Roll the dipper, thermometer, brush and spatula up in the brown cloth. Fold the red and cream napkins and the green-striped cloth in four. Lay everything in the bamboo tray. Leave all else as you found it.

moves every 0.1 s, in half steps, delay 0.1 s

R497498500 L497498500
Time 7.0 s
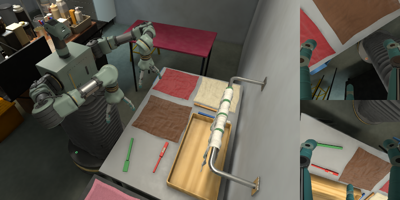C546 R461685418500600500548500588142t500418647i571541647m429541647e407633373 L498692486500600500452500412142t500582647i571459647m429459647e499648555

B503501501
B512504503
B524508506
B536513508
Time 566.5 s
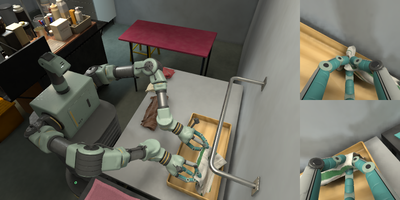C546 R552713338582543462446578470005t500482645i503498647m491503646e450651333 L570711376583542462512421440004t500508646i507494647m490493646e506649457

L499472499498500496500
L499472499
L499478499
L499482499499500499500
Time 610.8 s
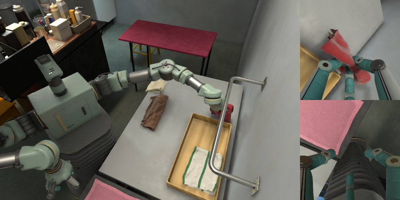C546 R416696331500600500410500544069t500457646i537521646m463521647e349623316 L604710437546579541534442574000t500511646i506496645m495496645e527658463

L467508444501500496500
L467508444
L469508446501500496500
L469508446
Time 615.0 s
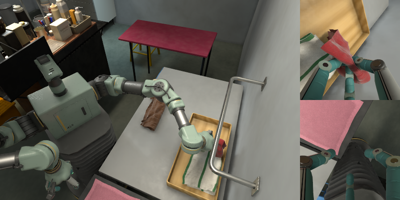C546 R416696331500600500410500544069t500457646i537521646m463521647e349623316 L577709381556571543525436573000t500511646i506496645m495496645e518655421

L475500454
L475500457497500497500
L478502460497502497500
L478508462496502499500
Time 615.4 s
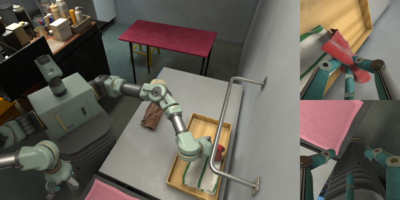C546 R416696331500600500410500544069t500457646i537521646m463521647e349623316 L573709373557570543524436573000t500511646i506496645m495496645e515656414

L479512464496502499500
L478518465494500500500
L479520467494500500500
L479520467494500500500
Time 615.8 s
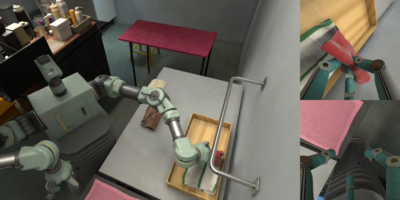C546 R416696331500600500410500544069t500457646i537521646m463521647e349623316 L570711367557571541524438575000t500511646i506496645m495496645e513658410

L481522468496502499500
L482524469
L481524471497500497500
L482528472496500499500
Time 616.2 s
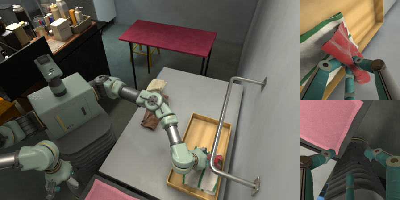C546 R416696331500600500410500544069t500457646i537521646m463521647e349623316 L567715361558572539524439576000t500511646i506496645m495496645e510661405

L484528474496500499500
L487530476496502499500
L487530479496502499500
L488528483
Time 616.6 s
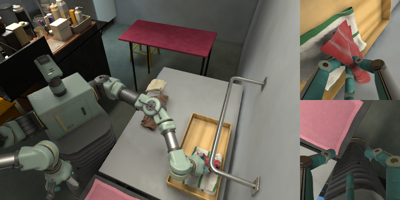C546 R416696331500600500410500544069t500457646i537521646m463521647e349623316 L565721357558572537524441577000t500511646i506496645m495496645e508665401

L490524488496500499500
L493520493
L496512496
hold
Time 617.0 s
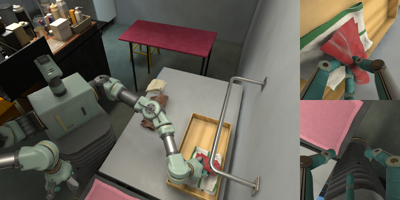C546 R416696331500600500410500544069t500457646i537521646m463521647e349623316 L564725354559572536524442578000t500511646i506496645m495496645e507668400

hold
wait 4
L497498506
hold
hold
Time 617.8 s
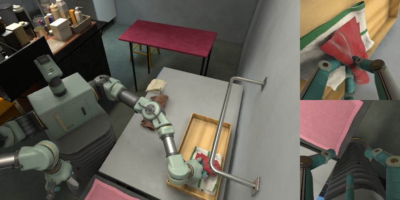C546 R416696331500600500410500544069t500457646i537521646m463521647e349623316 L564726354559572536524442578000t500511646i506496645m495496645e507669399

hold
hold
L499500501
L499502501
L497506500
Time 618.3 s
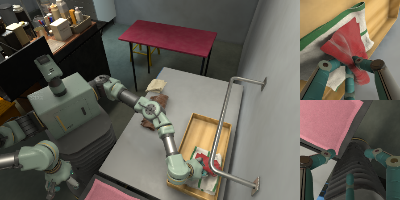C546 R416696331500600500410500544069t500457646i537521646m463521647e349623316 L564726354559572536524442578000t500511646i506496645m495496645e507669399

L496506499497500500500
L496508496
L494508494
L496508496
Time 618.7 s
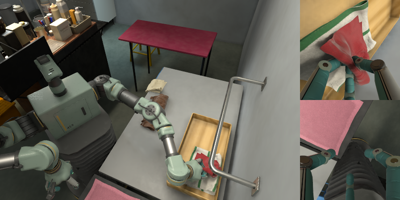C546 R416696331500600500410500544069t500457646i537521646m463521647e349623316 L563727353559573535524443579000t500511646i506496645m495496645e507670399

L494506497
L497502500499500501500
hold
hold
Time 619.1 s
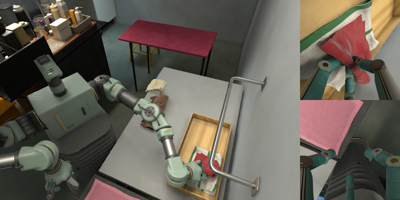C546 R416696331500600500410500544069t500457646i537521646m463521647e349623316 L563729352559573535524443579000t500511646i506496645m495496645e506671398

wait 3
Lt500489494i489507492m511507492
Lt500493497i494504497m505504497
Lt500501500i503499501m495499501
Lt500503501i506497502m493497502
Li507497502m492497502
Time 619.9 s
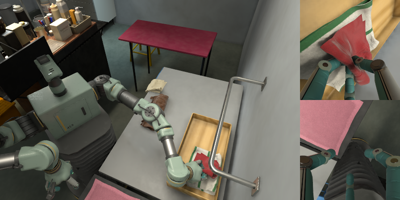C546 R416696331500600500410500544069t500457646i537521646m463521647e349623316 L563729352558573535524444579003t500512646i507495645m493495645e506671398

Lt500503500i505498501
Lt500501500i502499500m498499500
hold
Lt500503500i502499500m498499500
L497496503
Li502499500
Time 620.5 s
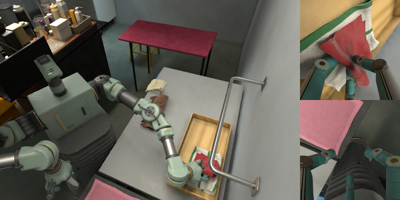C546 R416696331500600500410500544069t500457646i537521646m463521647e349623316 L563729352558573535524444579013t500515647i513493646m487493646e506671398

hold
Lt500503500i503498500m497498500
Li503498500
hold
hold
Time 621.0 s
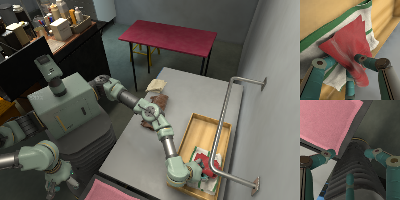C546 R416696331500600500410500544069t500457646i537521646m463521647e349623316 L563728352558573535524444579023t500520647i517490646m483490647e506671398

L497496503t500503500i503498500m497498500
Lt500503500
Lt500506500i505497500m494497500
L496494502497502500500
Lt500506500i506497500m494497500
L497492500
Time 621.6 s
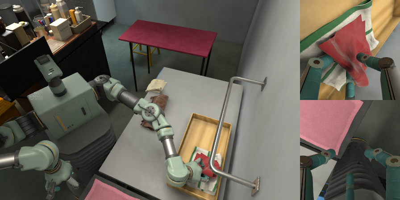C546 R416696331500600500410500544069t500457646i537521646m463521647e349623316 L563728352558573534524444579034t500525647i521488646m479488647e506671398

L494492497496500502500t500505500i505497500m496498500
L490490488493502502500i503498500m497498500
L482486478489502500500t500504500i503498500m497498500
L478482468486502500500t500502500
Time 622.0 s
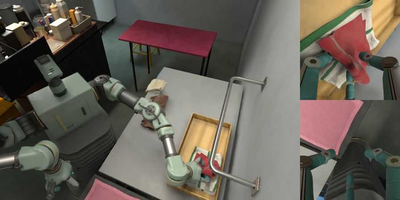C546 R416696331500600500410500544069t500457646i537521646m463521647e349623316 L562728351558575532525446580045t500530647i526485647m474485647e507670399

L475476468486502500500t500502500i502499500m498499500
L477472475489502500500
L481466485492502500500t500502500i502499500m498499500
L486462495
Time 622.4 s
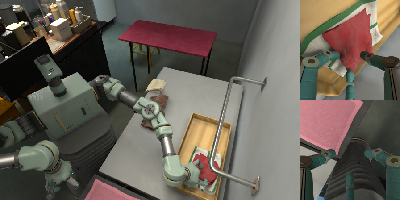C546 R416696331500600500410500544069t500457646i537521646m463521647e349623316 L559725346559577526526452583050t500533647i528484647m472484647e506668398

L487456499496502502500t500502500i502499500m498499500
L487450502497502503500
L487450505497502503500
L487450505497500503500t500501500
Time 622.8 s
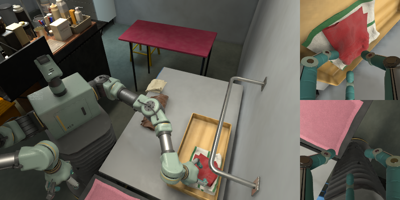C546 R416696331500600500410500544069t500457646i537521646m463521647e349623316 L557719345558578524527454584054t500535647i530483647m470483647e506664399

L489458506
L493464504497500500500
L496474504
hold
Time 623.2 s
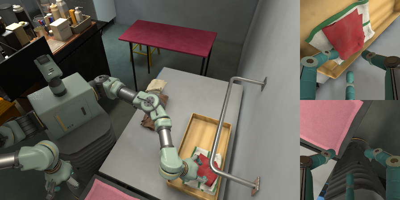C546 R416696331500600500410500544069t500457646i537521646m463521647e349623316 L555712345558579523528455585055t500536647i531482647m470482647e506659401

hold
hold
hold
B500500503
B500500510
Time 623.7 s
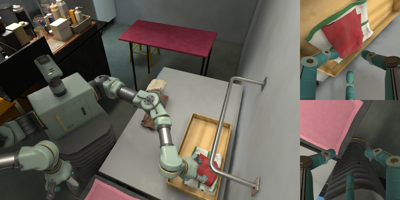C546 R416696331500600500410500544069t500457646i537521646m463521647e349623316 L555710345558579522528456585055t500536647i531482647m470482647e506658401

B500500522
L499498504 B500501535
B500501547
B500501557
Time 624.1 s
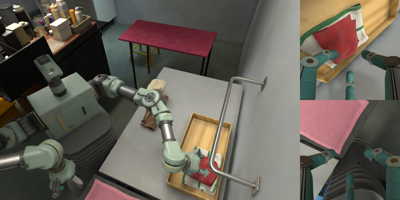C546 R421696332500600500408500540069t500457646i537521646m463521647e355623314 L559710354557578525523455586055t500536647i531482647m470482647e508658408

B500501566
B500502574
B499502579
B499502583
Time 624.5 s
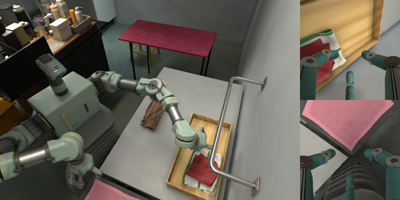C546 R438696340500600500403500523069t500457646i537521646m463521647e376623310 L570710385551578535508455589055t500536647i531482647m470482647e511658429

B499501585
B500501586
B500501583
B500502579
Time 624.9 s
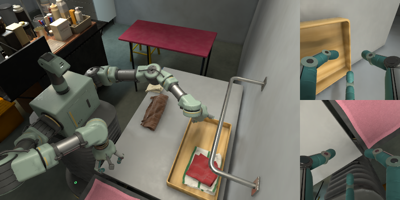C546 R458696355500600500400500500069t500457646i537521646m463521647e405623311 L576710429542579546487456589055t500536647i531482647m470482647e508658458

B500502574
B500501567
B500501557
B499501546
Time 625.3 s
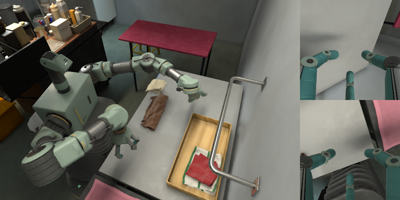C546 R474696371500600500402500479069t500457646i537521646m463521647e430623318 L573710469531579553469456584055t500536647i531482647m469482647e500658483

B500501535
B500500524
hold
hold
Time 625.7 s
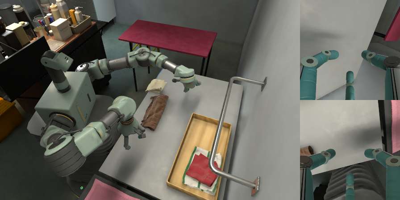C546 R479696381500600499405500469069t500457646i537521646m463521647e442623323 L568710489526579556460456580055t500536647i531482647m469482647e494658495

hold
hold
hold
hold
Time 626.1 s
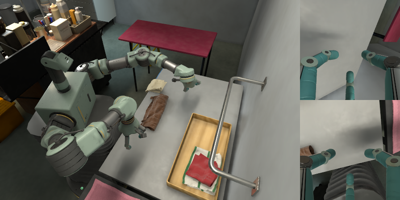C546 R480696381500600500405500468069t500457646i537521646m463521647e443623323 L568710489525579556460456580055t500536647i531482647m469482647e494658495

L493496504500504500500
L486494506501510501500t500501500i501499500m499499500
L478492509503518503500
L471490513504524504500i502499500m498499500
L464490518507532504500t500501500
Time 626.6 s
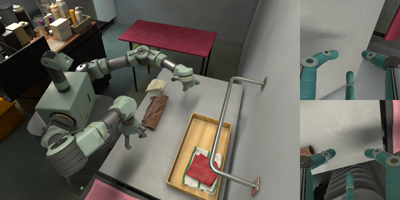C546 R480696381500600500405500468069t500457646i537521646m463521647e443623323 L567710489527578556463455581056t500536647i531482647m469482647e493657498

L458488521509536505500t500502500
L453490524510542507500
L451488525510542507500i501499500m499499500
L450490527509544508500
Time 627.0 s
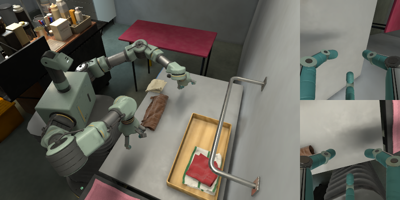C546 R480696381500600500405500468069t500457646i537521646m463521647e443623323 L561708492536577553480450585059t500538647i532481647m468481647e490653510

L450490527509542508500t500501500i502499500m498499500
L448492525509542508500
L448494525510542507500t500502500
L450494527509544505500t500501500
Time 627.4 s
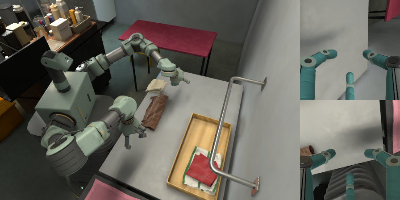C546 R480696381500600500405500468069t500457646i537521646m463521647e443623323 L554707496545576548503446584062t500539647i534480647m466480647e484650523

L450494527509544505500t500502500i501499500m498499500
L448496528509544508500t500501500
L448496528509542508500t500502500i502499500
L448498528509542508500t500501500
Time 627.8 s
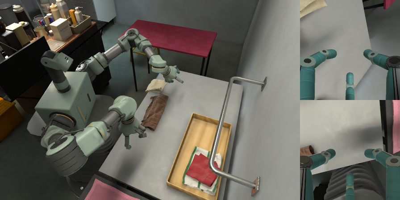C546 R480696381500600500405500468069t500457646i537521646m463521647e443623323 L547706500553575540524442578065t500541647i535480647m465480647e477649535

L450496527510542507500t500502500i502499500m499499500
L448496528510544507500t500501500
L448496528510544507500t500501500m498499500
L447496530509544505500t500501500
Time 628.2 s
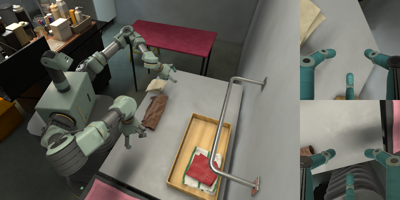C546 R480696381500600500405500468069t500457646i537521646m463521647e443623323 L539706504558575530544439566068t500542647i536479647m464479647e468650546

L447498530507542504500t500502500i502499500m498499500
L448498531507542498500
L447500533506542494500t500503500i503498500m498499500
L447502533504544490500i502499500
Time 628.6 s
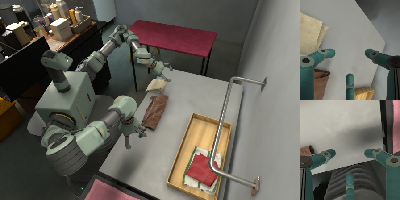C546 R480696381500600500405500468069t500457646i537521646m463521647e443623323 L531706509562576519560438551071t500544647i538478647m462478647e457653557

L446504534503544489500t500503500i502499500m497499500
L447506535503544489500m498499500
L447506535504542487500t500502500i502499500m497498500
L447508535504542487500i502499500m498499500
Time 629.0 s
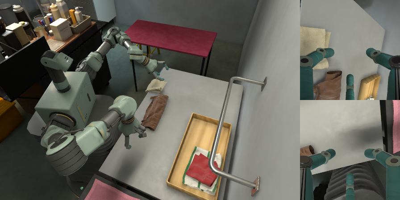C546 R480696381500600500405500468069t500457646i537521646m463521647e443623323 L523707514569572505566434534076t500547647i540477647m460477647e441663569

L447510535504542487500t500503500i503498500m497498500
L447512535503544489500t500502500m498499500
L446514534503544489500t500503500i503498500m498499500
L444516535504544487500i502499500e387588509
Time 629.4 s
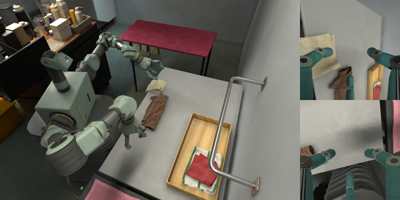C546 R480696381500600500405500468069t500457646i537521646m463521647e443623323 L515709520573567489568428517082t500549647i542476647m458476647e423676576

L444518535504542487500t500502500i502499500m498499500
L443520534502544486500
L441522533502542486500t500503500i503499500m497498500
L439528533500540483500i502499500
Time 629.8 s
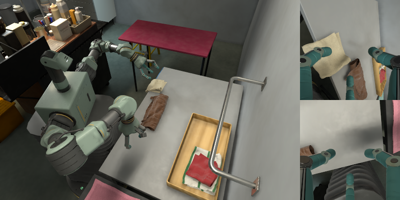C546 R480696381500600500405500468069t500457646i537521646m463521647e443623323 L506712525573563473565424499086t500551647i544475647m456475647e404690577

L437536531498536479500t500503500i503498500m497498500
L434554531495534476500e399574464
L434566531492532473500t500502500i502499500m498499500e406578457
L440570528494530475500e421578455
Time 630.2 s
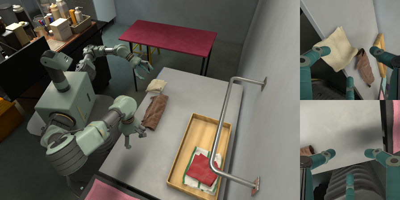C546 R480696381500600500405500468069t500457646i537521646m463521647e443623323 L496718530572555457555418487092t500554647i547473647m453473647e388700573

L447566524494526478500
L458554518495520482500
L466542512497516486500
hold
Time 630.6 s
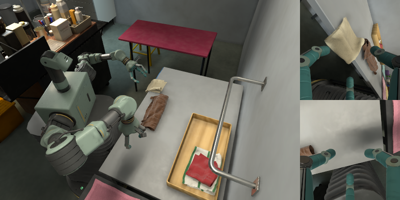C546 R480696381500600500405500468069t500457646i537521646m463521647e443623323 L488729534571544445542411484094t500555647i547473647m452473647e376712566

L487510502
hold
hold
hold
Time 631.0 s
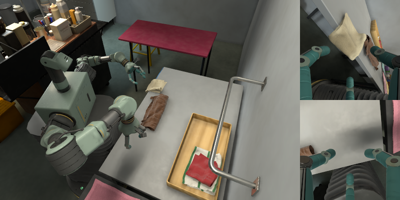C546 R480696381500600500405500468069t500457646i537521646m463521647e443623323 L485732535570541441538409483094t500555647i547473647m452473647e374714564

hold
hold
L500496497
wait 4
L499504499
L500512497501500501500
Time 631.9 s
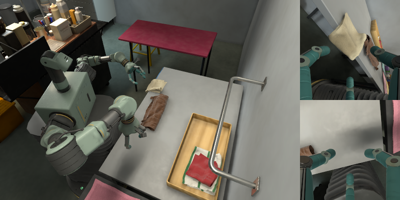C546 R480696381500600500405500468069t500457646i537521646m463521647e443623323 L485732535570541441538409483094t500555647i547473647m452473647e374714564

L500522497
L500530494502500504500
L500536494502500504500
L503540494503500506500e511508500
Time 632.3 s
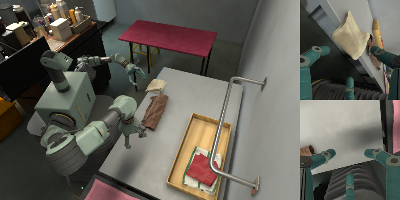C546 R480696381500600500405500468069t500457646i537521646m463521647e443623323 L486736534569542442540410482094t500555647i547473647m452473647e374715564

L507536493503500506500
L511530488
L521524484502500504500
L529520481501500501500
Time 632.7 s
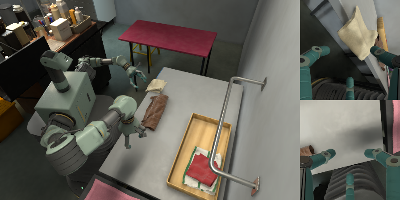C546 R480696381500600500405500468069t500457646i537521646m463521647e443623323 L487742533568545442542411481094t500555647i547473647m452473647e376716564

L539514476
L543510475
L543504475e550502511
L542500476e548508507
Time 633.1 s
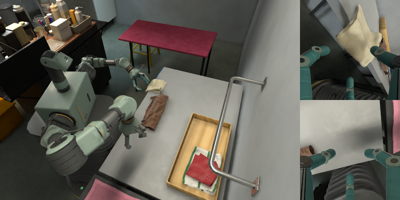C546 R480696381500600500405500468069t500457646i537521646m463521647e443623323 L493745530568545442543412481094t500555647i547473647m452473647e382716566

L536498479e541544486
L532498481e540580464
L525498485e535598448
L519498488e534590450
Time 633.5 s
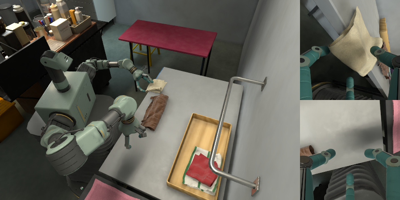C546 R480696381500600499405500468069t500457646i537521646m463521647e443623323 L499745527568545442542412481094t500555647i547473647m452473647e388721565

L513496493e526558464
Le515530481
hold
L499498499
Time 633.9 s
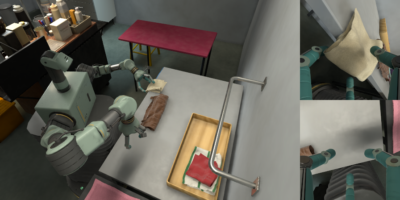C546 R480696381500600500405500468069t500457646i537521646m463521647e443623323 L502745526568545442543412481094t500555647i547473647m452473647e393733558

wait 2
Lt500499500m501500500
hold
L499496499t500498500i498501500m502501500
Lt500493500i492505500m508505500
Lt500498500i497502500m502502500
Lt500493499i490505499m509506499
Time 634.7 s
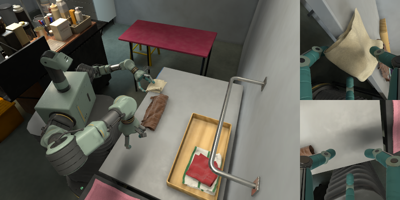C546 R480696381500600500405500468069t500457646i537521646m463521647e443623323 L502745526568545442543412481089t500553647i546474647m455474647e393733558

L499494499t500499500i500499500m500500499
Li501499500
L500494497t500499500i501500500m500499500
L500494497t500498500i499501500
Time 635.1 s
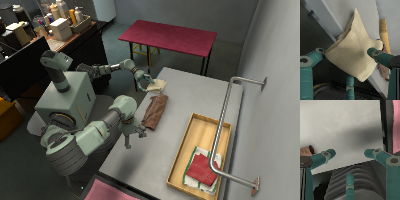C546 R480696381500600500405500468069t500457646i537521646m463521647e443623323 L502745526568545442543412481080t500549646i541476646m459476646e393733558

Lt500495500i496503500m504502500
L499494499t500497500
L499494499t500493499i491505499m509505499
L499492499t500499500i499500500m500501500
